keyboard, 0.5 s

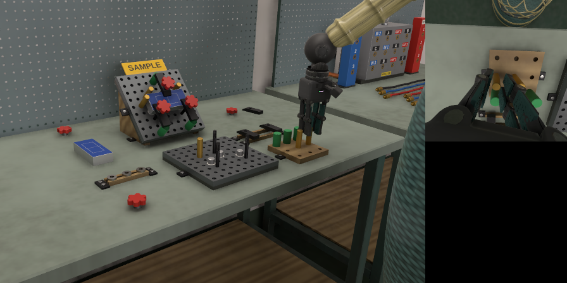R 303 418 1230, -1 100 2, -91 0 -41, 24. Base. Camera 489, 1 36 93, 100 -3 0

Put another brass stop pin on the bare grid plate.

> f6 x24
